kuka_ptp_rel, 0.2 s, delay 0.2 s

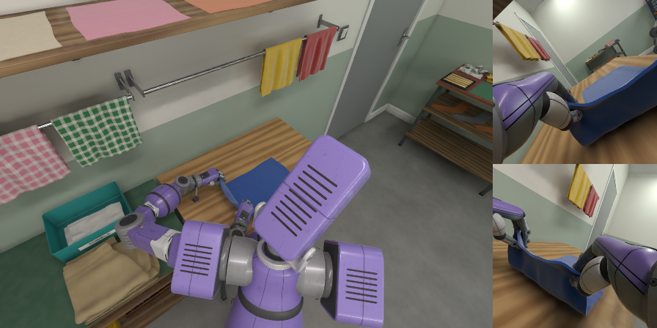R joints 52 -3 -84 101 -47 -101 97, 413 142 78, 60 14 -79, 78 -34 53, 0, tips 15 48 120, 20 59 126, 5 57 125, -12 51 121. L joints 53 67 -47 91 143 -25 -83, 543 267 79, 38 -36 -85, -61 59 -53, 0, tips 20 -48 121, 21 -60 126, 5 -50 122, -13 -51 122. Torso joints 435. Base. Camera -163 54 1052, 65 8 -75, 15 -99 2

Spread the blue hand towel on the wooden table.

R: PTP_REL {A1 -1.35, A2 -1.09, A3 -0.49, A4 -2.86, A5 -0.35, A6 0.99, A7 1.90}
L: PTP_REL {A1 -2.54, A2 -0.93, A3 1.89, A4 -1.66, A5 0.46, A6 -1.24, A7 -2.36}
